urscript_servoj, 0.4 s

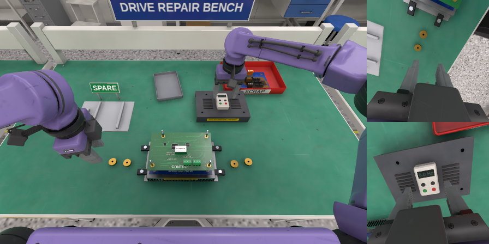R joints 113 29 60 79 -39 -91 69, 581 -161 98, 0 0 -100, 0 -100 0, 64. L joints 123 78 79 144 -28 -120 28, 303 230 170, 0 0 -100, -98 -18 0, 36. Torso joints 718. Base. Head 0 56. Camera 121 0 572, 57 0 -82, 0 -100 0
servoj([1.9686, 0.5027, 1.0459, 1.3872, -0.6873, -1.5927, 1.2127]) # right
rq_move(81) # right
servoj([2.1518, 1.3560, 1.3749, 2.5130, -0.4861, -2.0858, 0.4852]) # left
rq_move(157) # left
set_torso([0.718])
set_base([0.000, 0.000, 0.0000])
set_head([0.0003, 0.9695])

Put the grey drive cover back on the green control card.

servoj([1.9005, 0.4922, 1.0215, 1.3839, -0.7540, -1.5057, 1.1854]) # right
servoj([2.1508, 1.3565, 1.3744, 2.5138, -0.4878, -2.0848, 0.4847]) # left
set_base([0.000, 0.000, -0.0002])
set_head([-0.0008, 0.9689])
